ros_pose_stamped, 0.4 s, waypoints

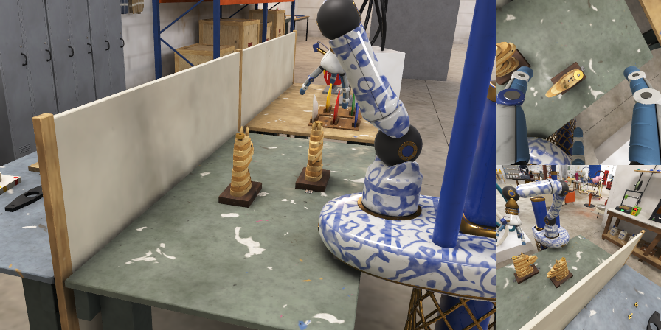R 286 -366 329, 21 -33 -92, -89 -45 -4, 142, tips 0 -82 147, 71 41 147, -71 41 146. Base. Camera 113 1154 627, 26 -90 -35, -96 -28 3
pose: {position: {x: 0.2858, y: -0.3662, z: 0.3293}, orientation: {x: 0.834, y: -0.515, z: 0.179, w: 0.084}}
gripper: {position: 0.1421}
thumb: {thumb_x: 0.0000, thumb_y: -0.0821, thumb_z: 0.1469}
index: {index_x: 0.0714, index_y: 0.0407, index_z: 0.1465}
middle: {middle_x: -0.0712, middle_y: 0.0407, middle_z: 0.1463}
base: {forward: 0.0000, left: 0.0000, turn_left: 0.000}

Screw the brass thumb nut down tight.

finished: true
